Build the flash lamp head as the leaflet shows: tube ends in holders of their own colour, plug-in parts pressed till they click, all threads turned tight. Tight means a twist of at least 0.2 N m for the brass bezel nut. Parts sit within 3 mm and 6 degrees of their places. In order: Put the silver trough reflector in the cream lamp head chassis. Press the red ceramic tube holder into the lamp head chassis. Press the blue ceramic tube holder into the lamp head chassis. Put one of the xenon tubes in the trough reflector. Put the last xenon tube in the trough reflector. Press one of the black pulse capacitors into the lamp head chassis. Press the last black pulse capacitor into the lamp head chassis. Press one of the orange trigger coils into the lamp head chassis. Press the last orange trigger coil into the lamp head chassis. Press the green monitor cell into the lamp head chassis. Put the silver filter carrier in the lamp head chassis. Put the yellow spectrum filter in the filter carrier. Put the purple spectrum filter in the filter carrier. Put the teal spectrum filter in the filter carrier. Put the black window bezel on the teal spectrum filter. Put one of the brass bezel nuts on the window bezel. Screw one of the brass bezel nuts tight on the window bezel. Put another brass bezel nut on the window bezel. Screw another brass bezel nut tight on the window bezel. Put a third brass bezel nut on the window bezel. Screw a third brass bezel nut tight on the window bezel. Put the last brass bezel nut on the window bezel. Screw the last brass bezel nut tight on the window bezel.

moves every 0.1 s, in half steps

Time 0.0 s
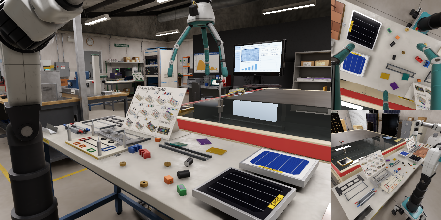C511 R526508431500600500440500580175t500404700i583548700m417548700e495449349

R496498500
R496496502
R497496508498498498500
R496494516498494498500
R495492528496490496500
R494488542494486495500
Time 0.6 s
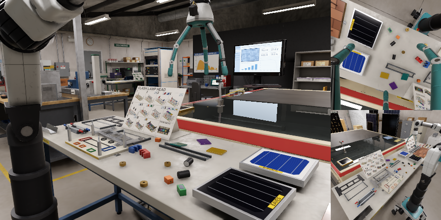C511 R526508434501600499437502578175t500404700i583548700m417548700e496448351

R492486556493480493500
R489486571491474491500e524480565
R484488585491470491500e526480579
R478490600489464489500e527480591
R469492613489460491500e528482605
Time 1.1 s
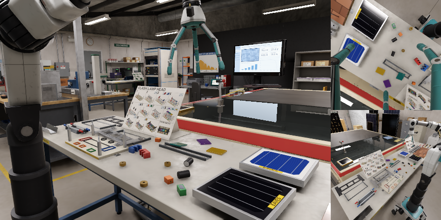C511 R525506449508599493424510564175t500404700i583548700m417548700e501443365

R457494628489456491500e526486619
R444500639489452491500e523492631
R429508650489448491500e516494638
R412514656491444493500e509500650
R394520660492442495500e503510655
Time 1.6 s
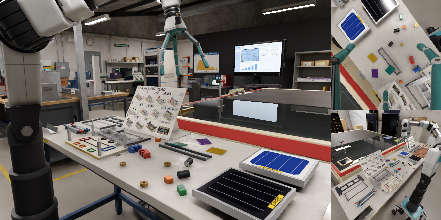C511 R513507477516598489408519533175t500404700i583548700m417548700e504440393

R377526663492440499500e494520660
R360532659494440501500e486530663
R344536653496438504500e476538662
R329538646495438506500e464542657
R316540633497438508500e455550652
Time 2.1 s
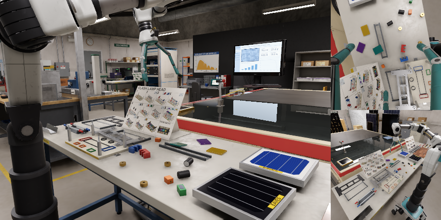C511 R484514508519598492402518491175t500404700i583548700m417548700e501445427

R307538620499440510500e448554644
R303536605499442512500e440558635
R302532591501446514500e433556626
R304528575501448514500e433556610
R311522560502452516500e430554600
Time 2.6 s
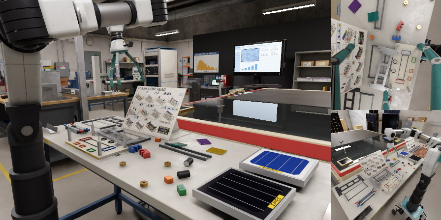C511 R445521528513599497412510454175t500404700i583548700m417548700e488455455

R321516547502456516500e429550589
R336512536503462514500e432544576
R353508526503466514500e437540564
R372506517501470512500e442536555
R392502511501476512500e451532543
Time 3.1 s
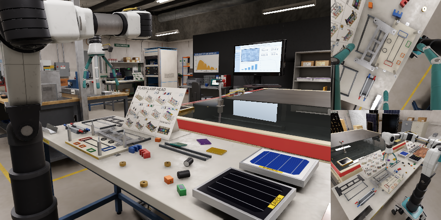C511 R414523534504600499425502433175t500404700i583548700m417548700e474464470

R415500508501482508500e463522530
R439500504501486506500e474520522
R464498500e485514513
R482498500e496508504
Re500504500
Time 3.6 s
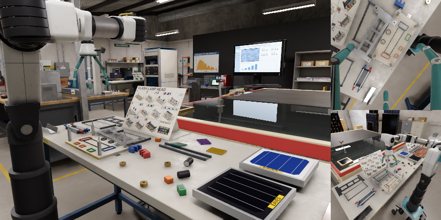C511 R405524535500600500431500428175t500404700i583548700m417548700e468467475

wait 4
R496498498
R496496498
hold
hold
hold
Re500502500
